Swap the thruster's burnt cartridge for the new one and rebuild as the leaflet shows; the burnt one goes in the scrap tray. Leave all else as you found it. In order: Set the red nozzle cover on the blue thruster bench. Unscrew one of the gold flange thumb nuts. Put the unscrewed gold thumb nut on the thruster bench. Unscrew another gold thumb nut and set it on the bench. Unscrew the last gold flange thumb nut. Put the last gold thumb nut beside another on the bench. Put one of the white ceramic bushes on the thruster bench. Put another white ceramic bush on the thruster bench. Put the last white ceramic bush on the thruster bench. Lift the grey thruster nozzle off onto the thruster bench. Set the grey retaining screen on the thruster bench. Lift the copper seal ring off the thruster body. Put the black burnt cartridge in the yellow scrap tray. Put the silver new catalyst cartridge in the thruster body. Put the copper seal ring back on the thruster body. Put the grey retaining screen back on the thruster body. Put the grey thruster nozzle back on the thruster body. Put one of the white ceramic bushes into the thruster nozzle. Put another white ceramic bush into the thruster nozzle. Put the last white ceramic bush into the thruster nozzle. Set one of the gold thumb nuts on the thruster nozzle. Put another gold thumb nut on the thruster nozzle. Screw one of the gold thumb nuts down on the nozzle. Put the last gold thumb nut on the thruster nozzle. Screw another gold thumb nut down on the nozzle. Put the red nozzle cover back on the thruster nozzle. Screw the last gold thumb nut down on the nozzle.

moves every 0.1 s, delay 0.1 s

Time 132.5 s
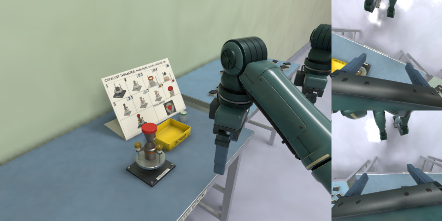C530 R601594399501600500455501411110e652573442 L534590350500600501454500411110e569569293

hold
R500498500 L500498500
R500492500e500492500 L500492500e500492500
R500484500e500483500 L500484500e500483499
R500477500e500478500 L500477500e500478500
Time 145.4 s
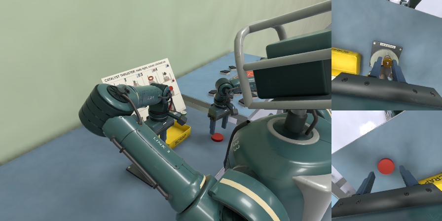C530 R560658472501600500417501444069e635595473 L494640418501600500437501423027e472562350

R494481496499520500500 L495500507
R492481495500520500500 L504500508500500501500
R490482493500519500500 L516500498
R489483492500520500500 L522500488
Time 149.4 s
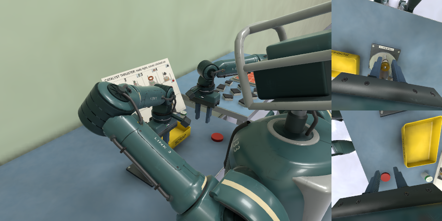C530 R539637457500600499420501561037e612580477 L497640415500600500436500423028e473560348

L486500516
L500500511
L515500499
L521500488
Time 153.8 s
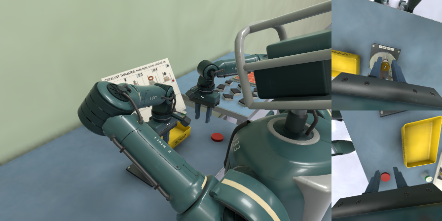C530 R539637457500600499420501561037e612580477 L496639416500600501436501423028e472560348

L487500515
L500501511
L515500500
L522500488
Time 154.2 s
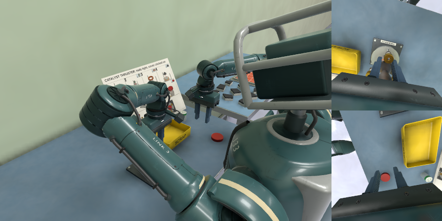C530 R539637457500600499420501560037e612580477 L493640419499600500437500423028e473562351

L515499485e501491491
L502499490
L486500501
L479500513
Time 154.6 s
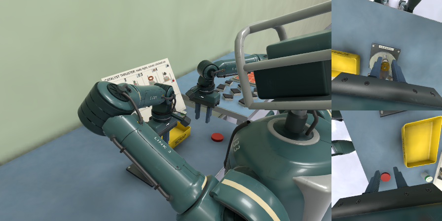C530 R539637457500600499420501561037e612580477 L497639415500600501436501423028e472560348

L486500516
L499501512
L508499501
L508498492
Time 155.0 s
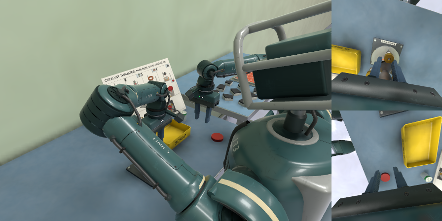C530 R539637457500600499420501560037e612580477 L493639420500600500437500423028e473562351

L507498492
hold
hold
hold
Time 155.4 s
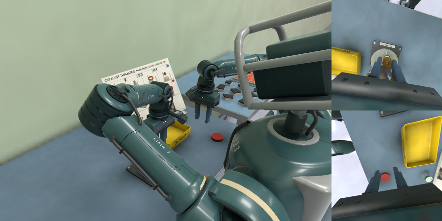C530 R539637457500600499420501560037e612580477 L495639417500600500437500423027e472561349

L500500500500500500489
hold
hold
hold
L501499501500495500500
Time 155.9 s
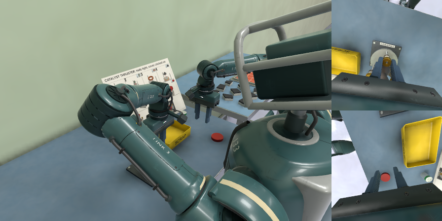C530 R539637457500600499420501560037e612580477 L495639417500600500437500423022e472561349

L501497501500488500500e505493500
L501496501500487500490
hold
L501496501501498500500
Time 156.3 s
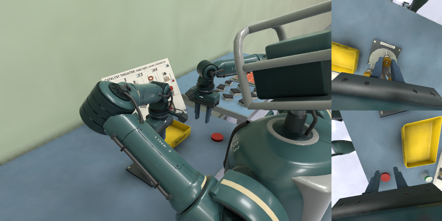C530 R539637457500600499420501560037e612580477 L495639417500600500448499415022e474559350

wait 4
R501500500
hold
hold
L501499501500508500514
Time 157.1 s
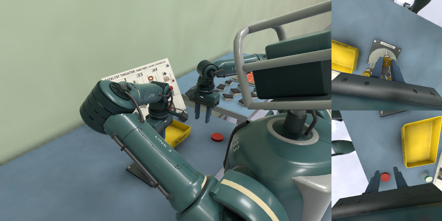C530 R539637457500600499420501560037e612580477 L495639417500600500448500415022e474559349

L499502501500514500505
L493504501500511500500
L488503503
L494501507
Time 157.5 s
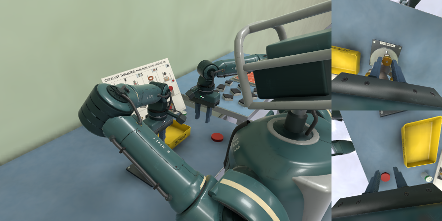C530 R539637457500600499420501561037e612580477 L493639418500600501437501422027e472562349

L504500508500500500500
L516500499
L522500488
L515500485e501491491
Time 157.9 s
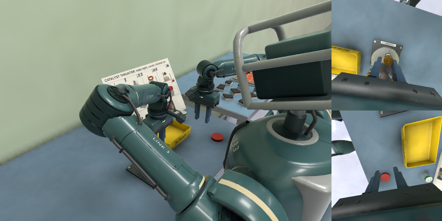C530 R539637457500600499420501560037e612580477 L497640417500600500437500422028e473561350

R501500500 L500500489
L485500501
L479500512
R500500500 L488500515
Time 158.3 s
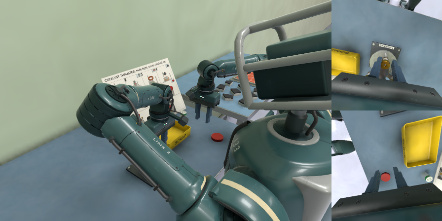C530 R539637457500600499420501561037e612580477 L494639418500600501437501423027e472561349

L502500511
L516500499
L521500488
L514500485e501491491
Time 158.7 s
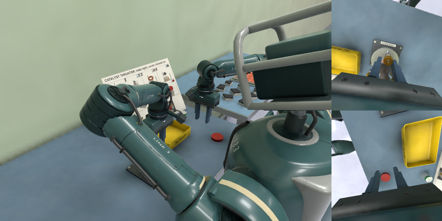C530 R539637457500600499420501560037e612580477 L497640417500600500437500422028e473561350

L501500489
L492500499
L491498509
L494499509
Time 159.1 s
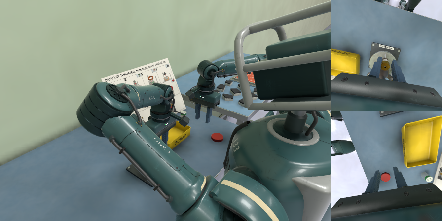C530 R539637457500600499420501561037e612580477 L496639416500600501437501423027e473560348

L499499505
hold
L500500500
L500500500500500500489
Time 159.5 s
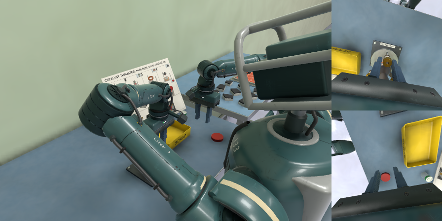C530 R539637457500600499420501561037e612580477 L495639417500600501437501422027e473561349

hold
hold
hold
L500500500500499500500
L500498500500492500500
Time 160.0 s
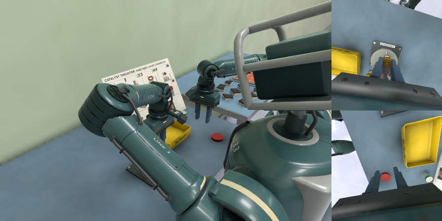C530 R539637457500600499420501560037e612580477 L495639417500600500437500422022e473561349

L500496500500486500490
L500497500500489500500
hold
hold
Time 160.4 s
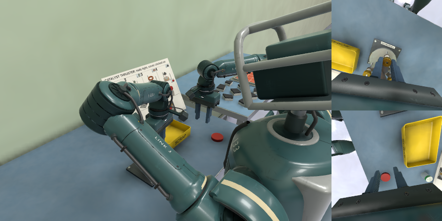C530 R539637457500600499420501560037e612580477 L495638417500600500448500414022e474559349

hold
hold
L500492500
R498500500 L500485498
R490499498 L501485484
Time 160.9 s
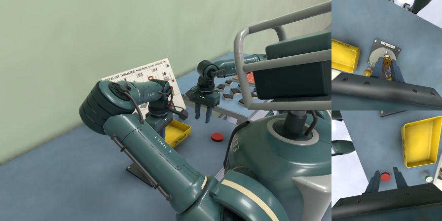C530 R539637457500600499420501560037e612580477 L495636417500600500448500414022e474559349

R479498496e479490500 L500493468e494487472
R466496493e464486498 L495505456500501500500
R455495491 L490515452500503500500
R449495489 L487524452499504500500
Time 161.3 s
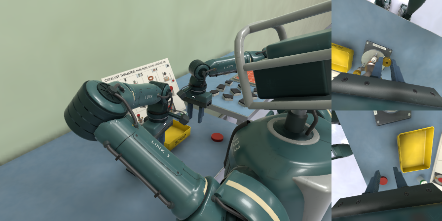C530 R526635455501600499420501560037e598576476 L494636401500600501447501415022e469555334

R449495488 L485528456499504500500
R450496487 L486534460500504500500e486513470
R450496485 L487539463500504500500e486517475
R451497482 L488543471500504500500e481530482
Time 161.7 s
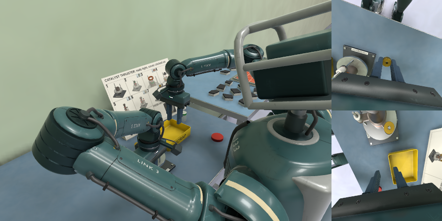C530 R507634450501600499420501561037e582574472 L489648385500600501442501418022e464559323

R454499481500500501500 L491546479500504500500e478542487
R467505483 L494541487500504500500e483538494
R481510487 L498531494500503500500e490528500
R493507493 L500515499500502500500e495514501
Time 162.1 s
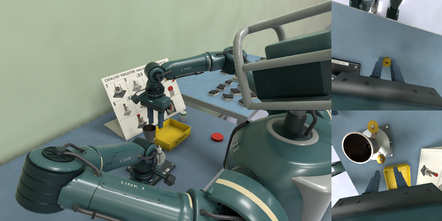C530 R491635442501600499420501560037e564574465 L485665377500600501438501422022e456573317

R498503498 L500505500
hold
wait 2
R499504493 L499502500
R497508486 L499505500
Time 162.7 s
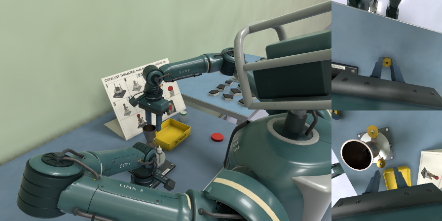C530 R489636441500600499420500561037e562575464 L485668377500600501437501423022e455577318

R497511484 L499507500
R498510489 L500506500
R499508494 L500504500
R499505498 L500503500e499507501
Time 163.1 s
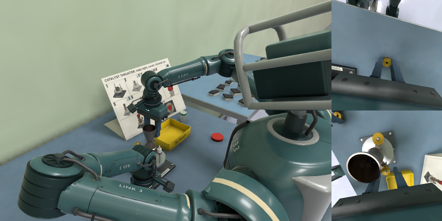C530 R489640435500600499420500561037e559576462 L485671377500600501437501423022e455578318

Le498507498
R500501500
hold
R500500500500500500475 L500501500500500500515
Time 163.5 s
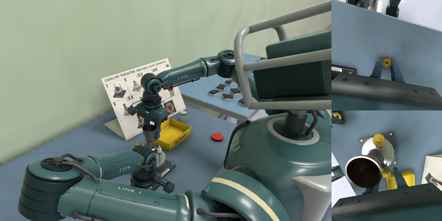C530 R488641435500600499420500560037e558576462 L485671377500600501437501423022e454580318

hold
hold
R500500500
hold
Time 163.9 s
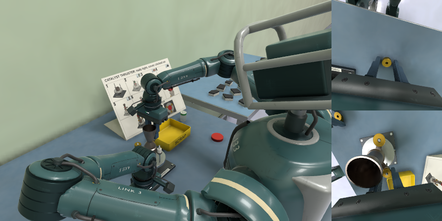C530 R488641435500600499420501560024e558576462 L485671377500600501437501423037e454580318

hold
R500500500500498500500 L500498501
R500500500500486500500 L500493500
R500500501500474500500 L500485500500499500500
R500500501500467500500e500503501 L499473499500495500500
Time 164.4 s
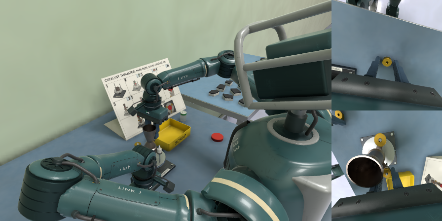C530 R488641435500600499416501554024e558577462 L485670377500600501437501423037e454580318

R500500501500469500515 L497464498500490500500
R500500501500480500503 L492460496500486500500
R500500499 L487459494499484500500
R502500493 L481461492499483500500e507486474
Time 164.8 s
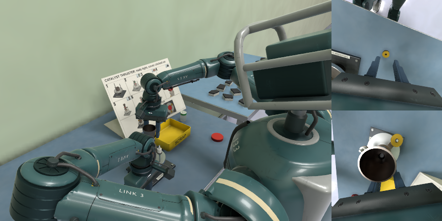C530 R489641435501600499401501516027e558578463 L483654376500600501450501414037e457572308

R503500487 L476465489500483500500e508489472
R497500491 L471471486500483500500
R492500497 L468475484500483500500
R494500513 L471482486500484500500
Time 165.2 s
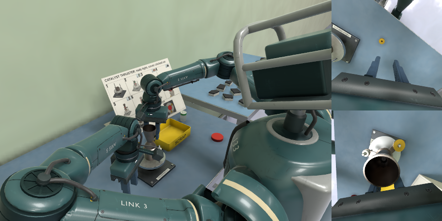C530 R488641432500600499401500516027e557578462 L474641372500600501470501405037e459570299

R500500524 L476489489499487500500
R506500523 L486495495499493500500
R509500509
R506500487
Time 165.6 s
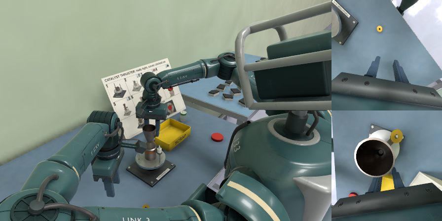C530 R489642439501600498401501516027e560579464 L464636367500600500488500401037e461571292

R499499475
R493499477
R491499493
R494500513
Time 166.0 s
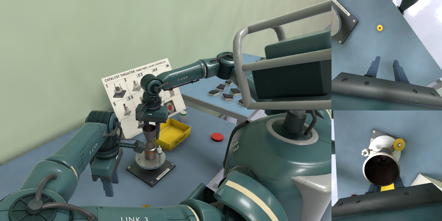C530 R488641432500600499401501516027e556579462 L464636367500600500488500401037e461571292

R500501525
R505500522
R509500508e513495507
R506500487
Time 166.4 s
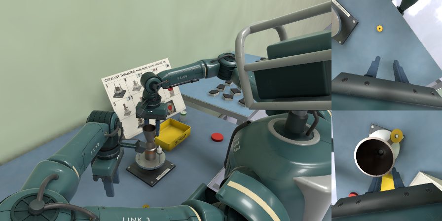C530 R489641438501600499401501516027e559579464 L464636367500600500487500401037e461571292

R499499476
R493500478
R491500493
R494500513
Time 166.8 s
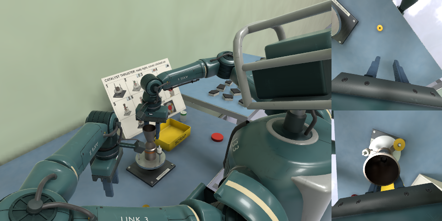C530 R488641432500600499401501516027e556578461 L464636367500600500487500401037e461571292

R500500525
R505500521
R509500508
R506500487
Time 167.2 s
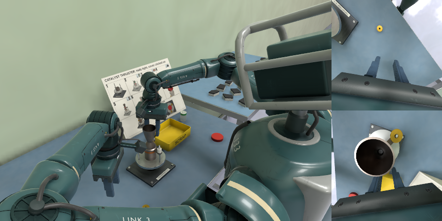C530 R489641439501600499401501516027e560579464 L464636367500600500487500401037e461571292

R499499476
R494499479
R491500493
R493500513
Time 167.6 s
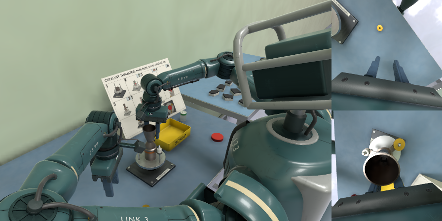C530 R488641432500600499401500516027e556578462 L464636367500600500487500401037e461571292

R500500525
R505500522
R509500507
R506500487e502494499
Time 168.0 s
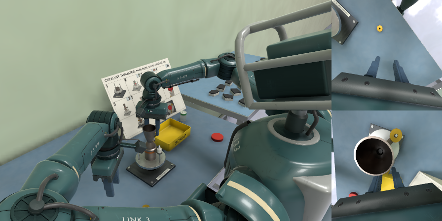C530 R489641438501600498401501516027e559579464 L464636367500600500487500401037e461571292

R499499476
R493500478
R491500493
R494500513
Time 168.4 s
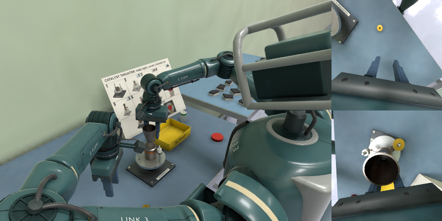C530 R488641432500600499401500516027e556578461 L464636367500600500487500401037e461571292

R500500525
R506500522
R509500508
R506500487
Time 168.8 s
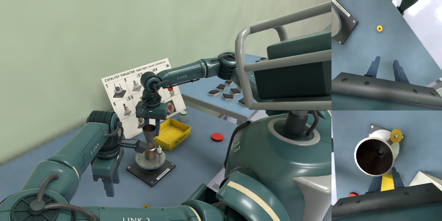C530 R489641438501600499401501516027e559579464 L464636367500600500487500401037e461571292

R499499476
R493499477
R491499492
R494500512
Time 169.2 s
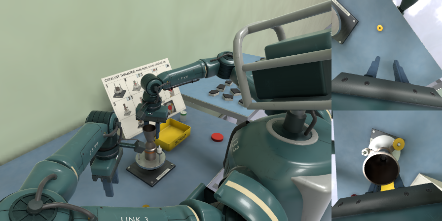C530 R488641432500600499401500516027e557578461 L464636367500600500487500401037e461571292

R500500525
R506500522
R509500508
R506501487
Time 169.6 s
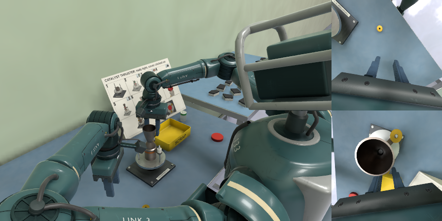C530 R489641439501600499401501516027e560579464 L464636367500600500487500401037e461571292

R499500476e491494492
R493500477
R491500492
R494500513
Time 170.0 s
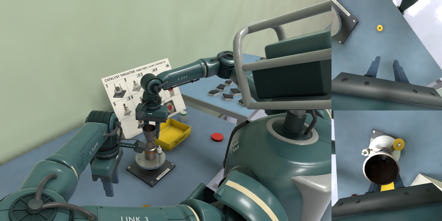C530 R488641432500600499401501516027e557577462 L464636367500600500487500401037e461571292

R500500525
R506500522
R509500508
R506500487
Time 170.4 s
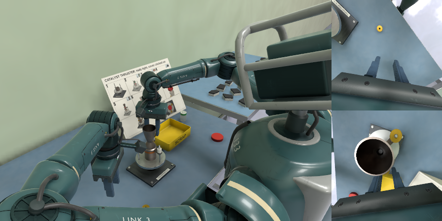C530 R489641439501600498401501516027e560578464 L464636367500600500487500401037e461571292

R499499476
R493499477
R491500492
R494500513
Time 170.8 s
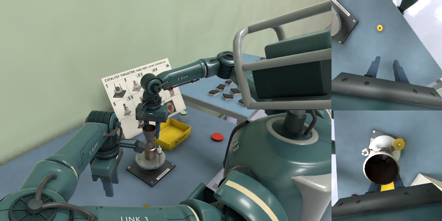C530 R488641432500600499401501516027e556578461 L464636367500600500487500401037e461571292

R500500525
R506500522
R509500508
R506500487
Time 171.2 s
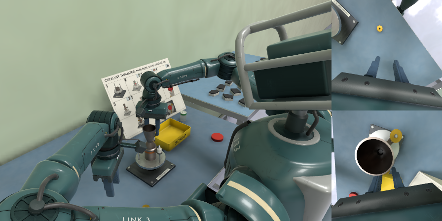C530 R489641439501600498401501516027e560579464 L464636367500600500487500401037e461571292

R500499475
R500500476
R503500488
hold
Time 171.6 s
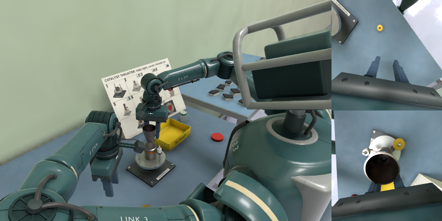C530 R489641432500600499401500516028e558578463 L464636367500600500487500401037e461571292

hold
hold
hold
L501499500
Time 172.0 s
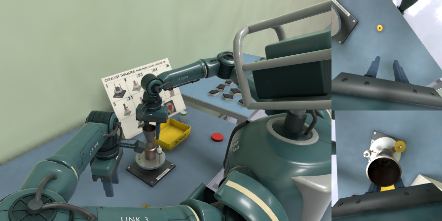C530 R489641432499600499401500516028e558578463 L464636367500600500487500401037e461571292

L502499500
hold
hold
hold
R497500500
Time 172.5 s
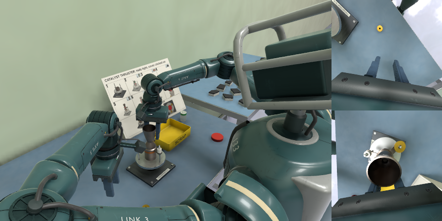C530 R489641432499600499401499516028e558578463 L464636367500600500487500401037e461571292

R492500503
R493500515
R500500525e507499505
R506500522
